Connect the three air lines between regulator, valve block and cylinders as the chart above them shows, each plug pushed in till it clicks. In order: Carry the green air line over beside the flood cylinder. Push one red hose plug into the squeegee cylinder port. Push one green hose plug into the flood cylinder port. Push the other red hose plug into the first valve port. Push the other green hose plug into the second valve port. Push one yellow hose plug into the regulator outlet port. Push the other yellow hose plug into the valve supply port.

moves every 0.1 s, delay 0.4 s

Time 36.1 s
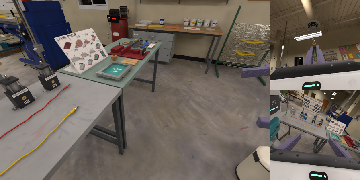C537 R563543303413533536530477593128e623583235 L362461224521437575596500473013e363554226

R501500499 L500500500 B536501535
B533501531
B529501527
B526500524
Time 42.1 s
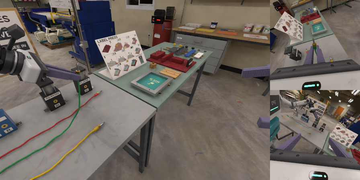C537 R563543303413533537530477592128e624583235 L445567357548565559569512429013e375562265

L509527510486497512500
L509527510486497512500
L508528510486497511500
L508529510486496510500
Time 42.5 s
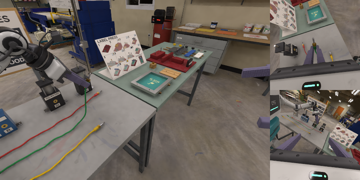C537 R563543303413533537530477592128e624583235 L449579362534584543568510428013e387561281

L509530511486496510500
L510533512486496510500
L512539513487495509500
L512543513490495507500
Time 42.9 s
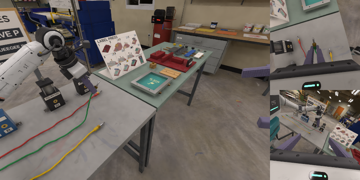C537 R563543303413533537530477592128e624583235 L453594367515597521571504430013e403558294

L510542511494497505500
L508536509497499502500
L504527506499500501500
L502518503
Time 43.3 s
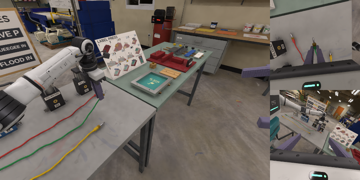C537 R563543303413533537530477592128e623583235 L458609372503600504575500434013e424555302

L501511501500499500500
L500506500500499500521
L500504500
hold
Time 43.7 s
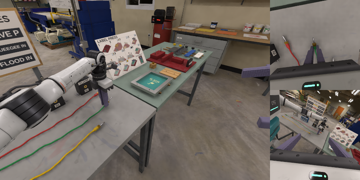C537 R563543303413533537530477592128e623583235 L460621374500600500575500434013e433556304

hold
hold
hold
hold
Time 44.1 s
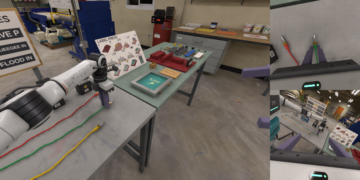C537 R563543303413533537530477592128e623583235 L460622374500600500576500435034e434557304

hold
L500485501503500498500
L500471503507499495503
L495468507511498492500
L491473511513497490504
L487481514514496489500
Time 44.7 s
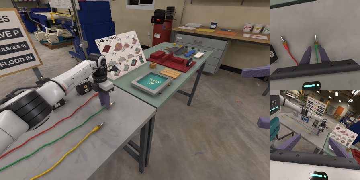C537 R563543303413533537530477592128e623583235 L460622374500600501576500435034e431557303

L485487516515496489503e466516483
L483492517515497489500
L483494517515497489500
L483497516515497489500
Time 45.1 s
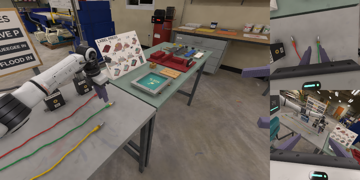C537 R563543303413533537530477592128e624583235 L457609378512598519578502438038e414559299

L483499516516497489503
L483501516516496489500
L484502515515496489500
L485504514515497489500
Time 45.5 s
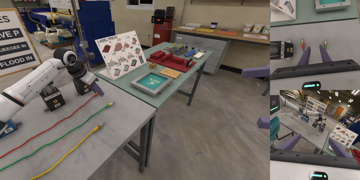C537 R563543303413533537530477592128e623583235 L450605385526588541582502443041e401567290

L485506513515497490500
L487506510513497492500
L491505507509498494500
L496503504505499497500
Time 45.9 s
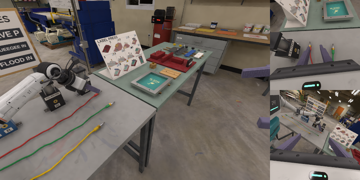C537 R563543303413533537530477592128e623583235 L443606392536570561585501448044e393574280

hold
hold
hold
hold
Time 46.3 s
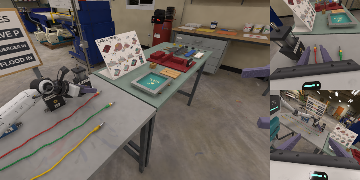C537 R563543303413533537530477592128e623583235 L438608396541555573587500451044e391579274

L503510505500501500484
L506518510500502500500
L507521511
L505519509500501500500
L503517506
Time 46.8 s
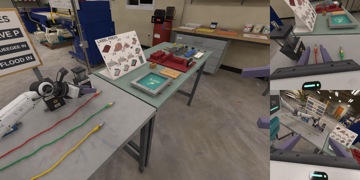C537 R563543303413533537530477592128e623583235 L438609396541554573587500451044e392580275

L502514504
L502509502
L501504501
L500502501
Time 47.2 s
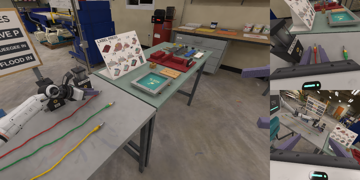C537 R563543303413533537530477592128e623583235 L441618401543554572586500449028e397582278

hold
hold
L500499500500500500472
hold
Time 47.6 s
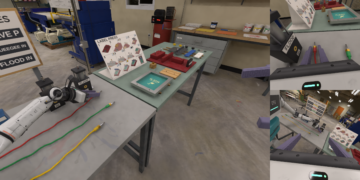C537 R563543303413533537530477592128e623583235 L441621401543554572586500449028e399583279

hold
hold
hold
hold
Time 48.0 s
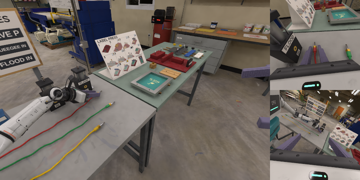C537 R563543303413533537530477592128e623583235 L441621402543554572586500449028e399583279

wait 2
L498488495500497500500
L496476489500494500500
L494471483500489500500
L492474479500485500500
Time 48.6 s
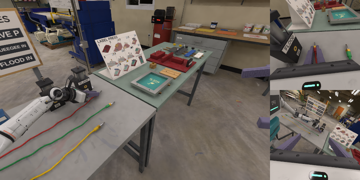C537 R563543303413533537530477592128e623583235 L441621402543554572586500449013e399583279

L490481478500483500500
L489488480500482499500
L488495481500482499500
L487498482499482500500
